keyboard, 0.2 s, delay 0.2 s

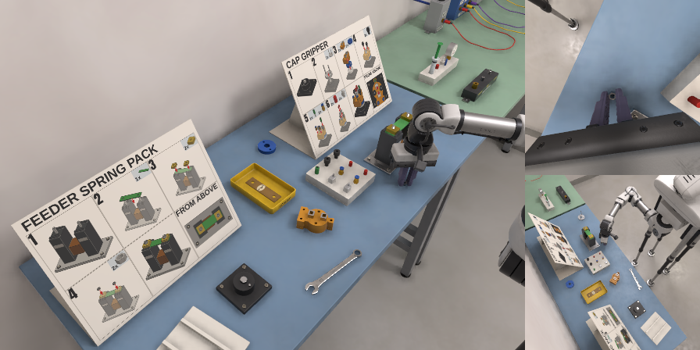R 400 842 853, 0 100 0, -100 0 -6, 13. Base. Camera 1736, 0 69 72, 100 0 0

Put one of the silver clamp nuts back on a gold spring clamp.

> r12 x13
